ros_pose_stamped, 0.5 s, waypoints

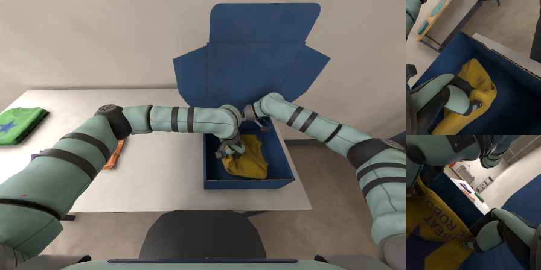R 496 -97 89, 1 32 -95, 3 95 32, 3, tips 13 25 105, 18 40 105, 4 41 106. L 364 -99 90, -1 30 -95, -4 95 30, 4, tips 12 -33 103, 17 -50 105, 3 -50 105. Base. Head 0 48. Camera 133 -1 565, 58 0 -82, 0 -100 0
right_pose: {position: {x: 0.4964, y: -0.0967, z: 0.0893}, orientation: {x: 0.017, y: 0.987, z: 0.162, w: 0.002}}
right_gripper: {position: 0.0030}
right_thumb: {thumb_x: 0.0133, thumb_y: 0.0250, thumb_z: 0.1048}
right_index: {index_x: 0.0179, index_y: 0.0401, index_z: 0.1048}
right_middle: {middle_x: 0.0041, middle_y: 0.0412, middle_z: 0.1055}
left_pose: {position: {x: 0.3639, y: -0.0987, z: 0.0897}, orientation: {x: 0.020, y: -0.988, z: -0.154, w: 0.002}}
left_gripper: {position: 0.0041}
left_thumb: {thumb_x: 0.0120, thumb_y: -0.0333, thumb_z: 0.1033}
left_index: {index_x: 0.0170, index_y: -0.0504, index_z: 0.1049}
left_middle: {middle_x: 0.0031, middle_y: -0.0497, middle_z: 0.1054}
base: {forward: 0.0000, left: 0.0000, turn_left: 0.000}
head: {pan: -0.001, tilt: 0.836}

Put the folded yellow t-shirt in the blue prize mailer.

right_pose: {position: {x: 0.4964, y: -0.0648, z: 0.0471}, orientation: {x: -0.001, y: 0.985, z: 0.171, w: 0.001}}
right_gripper: {position: 0.0000}
right_thumb: {thumb_x: 0.0174, thumb_y: 0.0633, thumb_z: 0.0850}
right_index: {index_x: 0.0141, index_y: 0.0163, index_z: 0.0902}
right_middle: {middle_x: 0.0044, middle_y: 0.0291, middle_z: 0.0978}
left_pose: {position: {x: 0.3645, y: -0.0672, z: 0.0476}, orientation: {x: 0.020, y: -0.982, z: -0.187, w: 0.002}}
left_gripper: {position: 0.0005}
left_thumb: {thumb_x: 0.0171, thumb_y: -0.0639, thumb_z: 0.0858}
left_index: {index_x: 0.0168, index_y: -0.0292, index_z: 0.0945}
left_middle: {middle_x: 0.0039, middle_y: -0.0378, middle_z: 0.0993}
base: {forward: 0.0000, left: -0.0001, turn_left: 0.000}
